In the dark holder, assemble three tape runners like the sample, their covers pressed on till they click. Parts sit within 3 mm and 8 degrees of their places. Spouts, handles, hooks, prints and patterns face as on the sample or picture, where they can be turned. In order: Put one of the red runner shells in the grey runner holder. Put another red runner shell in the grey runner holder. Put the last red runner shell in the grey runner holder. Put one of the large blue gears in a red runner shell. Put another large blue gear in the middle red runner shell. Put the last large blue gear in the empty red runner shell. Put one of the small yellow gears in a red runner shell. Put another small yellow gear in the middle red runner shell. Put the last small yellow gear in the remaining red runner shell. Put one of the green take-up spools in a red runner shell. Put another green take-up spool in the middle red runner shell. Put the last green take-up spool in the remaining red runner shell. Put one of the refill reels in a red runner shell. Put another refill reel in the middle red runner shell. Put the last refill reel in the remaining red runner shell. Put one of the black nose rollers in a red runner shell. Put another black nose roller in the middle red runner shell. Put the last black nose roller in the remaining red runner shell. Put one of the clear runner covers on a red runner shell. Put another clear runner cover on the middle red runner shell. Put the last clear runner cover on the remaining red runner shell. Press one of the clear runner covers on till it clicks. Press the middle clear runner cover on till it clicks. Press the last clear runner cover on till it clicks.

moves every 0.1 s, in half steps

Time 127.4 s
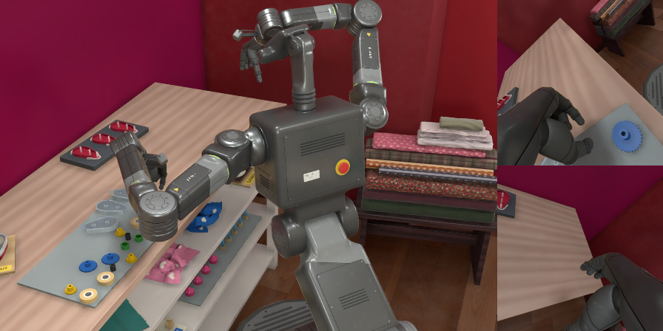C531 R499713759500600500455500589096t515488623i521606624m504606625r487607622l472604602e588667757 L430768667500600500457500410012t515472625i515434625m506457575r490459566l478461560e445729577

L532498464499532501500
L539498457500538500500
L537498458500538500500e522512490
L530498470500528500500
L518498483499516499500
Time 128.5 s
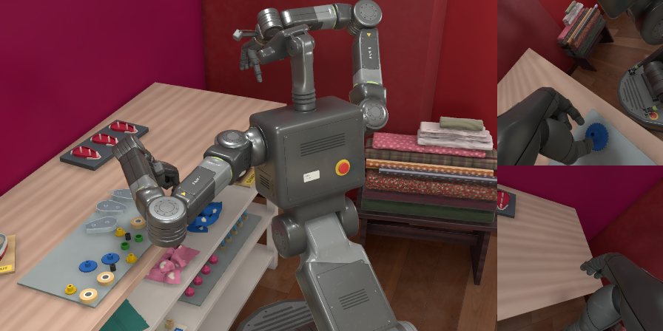C531 R499713759500600500455500589096t515488623i521606624m504606625r487607622l472604602e588668757 L438768657500600500432500427012t515472625i515434625m506457575r490459566l478461560e451731574

L501520501
L501522501
L500524500
L500520500
L501514501
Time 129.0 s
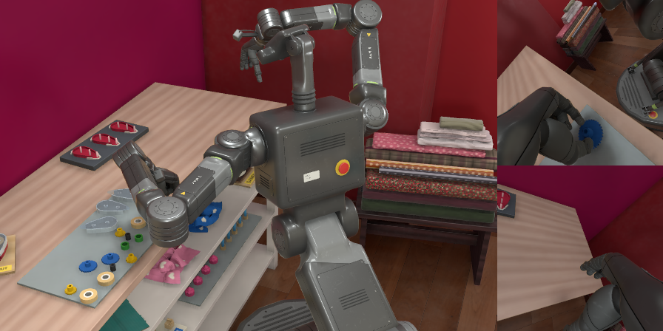C531 R499713759500600500455500589096t515488623i521606624m504606625r487607622l472604602e588668757 L438774657500600500432500427012t515472625i515434625m506457575r490459566l478461560e452730573

L501508501
hold
hold
L501498501t500496500i500502500
Lt499494500i500504500
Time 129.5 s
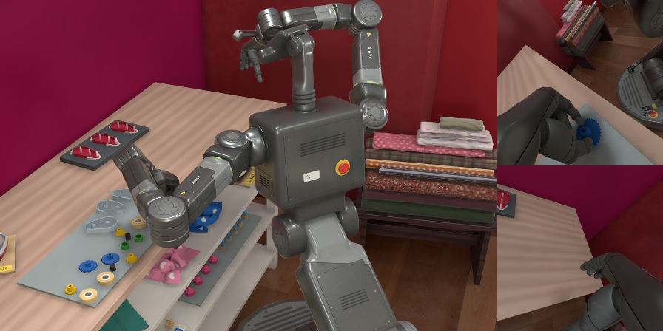C531 R499713759500600500455500589096t515488623i521606624m504606625r487607622l472604602e588668757 L438775657500600500432500427009t515470625i515435625m506457575r490459566l478461560e452730573

Li500504500
Lt500495500i501505500
Lt500495500i500505500
Lt500497500i500503500
Lt500496498i500504498m500500499r500500499l501500499
